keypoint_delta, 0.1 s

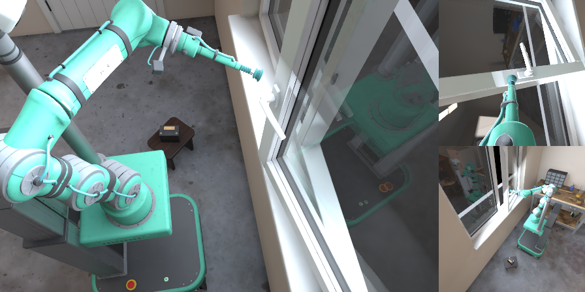R 96 635 524, 92 35 -20, -36 93 -5, 40. Camera 1980, 0 88 47, 100 0 0

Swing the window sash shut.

R508500484499500501499500500
